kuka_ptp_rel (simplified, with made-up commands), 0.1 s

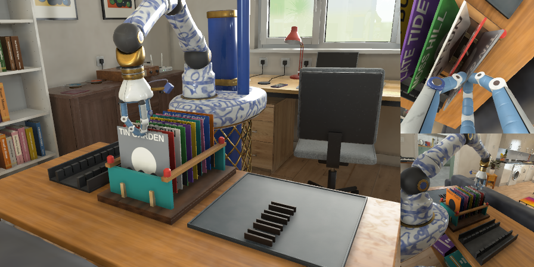R joints -15 47 0 69 1 68 12, 602 150 227, -6 0 -100, 100 4 -6, 1, tips 0 -9 147, 6 5 146, -6 5 146. Torso joints 540. Base. Camera 1295 792 502, -80 -52 -30, -53 85 -4

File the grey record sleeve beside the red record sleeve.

PTP_REL {A1 0.00, A2 0.24, A3 0.00, A4 -0.14, A5 0.00, A6 -0.06, A7 0.00}
GRIP(1.2)
SET_thumb({thumb_x 0.0, thumb_y -2.2, thumb_z 1.0})
SET_index({index_x 2.1, index_y 1.2, index_z 1.0})
SET_middle({middle_x -2.2, middle_y 1.6, middle_z 1.1})
